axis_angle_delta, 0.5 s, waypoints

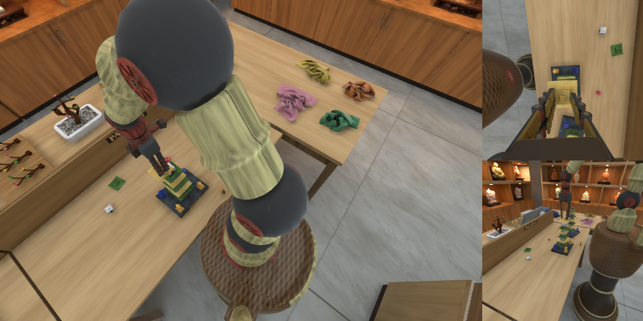R 435 -83 1130, -1 1 -100, 98 -22 -1, 32. Base. Camera 3 131 1832, 21 -45 -87, -90 -43 0

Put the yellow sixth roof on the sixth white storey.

position: 0.9 -3.7 -2.8; rotation: -0.42 -0.14 0.90 1.1; gripper: 2.3
base: 0.0 0.0 0.0
